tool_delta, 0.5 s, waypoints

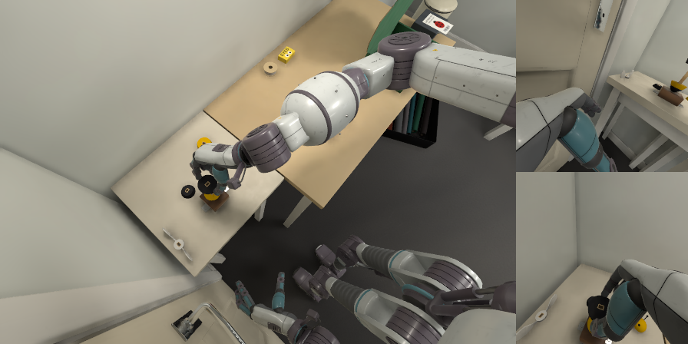R -129 648 222, -24 92 -30, -78 0 62, 32, tips 22 21 153, 22 92 155, 9 55 79. L 28 870 -50, -15 64 75, 97 -4 22, 119, tips 21 14 152, 30 -130 154, 6 -130 154. Base. Camera 1611, 2 93 36, 100 -2 0

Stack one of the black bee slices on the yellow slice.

R492500519500500500486t500507499i501493499m500501500 L500500500i500500500m500500500 B500500500
